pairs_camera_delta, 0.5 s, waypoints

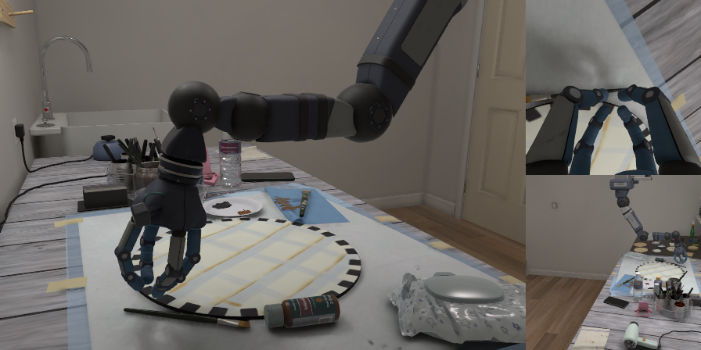R -155 151 649, -25 96 13, -52 -25 81, 24, tips 0 -21 145, 20 0 145, 0 20 145, -20 0 145. Base. Camera 1117, 0 -97 -24

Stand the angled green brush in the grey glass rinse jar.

position x=-10 y=+24 z=+2 rotation rx=+6.0 ry=+3.4 rz=-13.9 grip=-4 thumb thumb_x=+0 thumb_y=+1 thumb_z=+1 index index_x=-1 index_y=+0 index_z=+1 middle middle_x=+0 middle_y=-1 middle_z=+1 ring ring_x=+1 ring_y=+0 ring_z=+1 | base forward=+0 left=+0 turn_left=+0.0
